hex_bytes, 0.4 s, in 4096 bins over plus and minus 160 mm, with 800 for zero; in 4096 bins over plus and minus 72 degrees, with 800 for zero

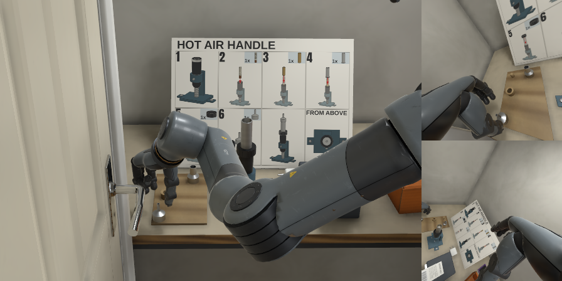R 292 433 1254, 0 100 0, -55 0 84, 96, tips 17 -13 122, 29 106 123, 6 107 125, -18 107 121. L -112 840 1175, 0 100 1, 64 1 -77, 46, tips 17 -15 123, 26 -79 125, 6 -78 125, -13 -40 67. Camera 909, 0 52 85, 100 1 0

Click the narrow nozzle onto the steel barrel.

8008008008008008000008008008008008008008008008008008008007C38339437F47F87E39897FF7C97FA7F884B7FF80083E7FF800800800
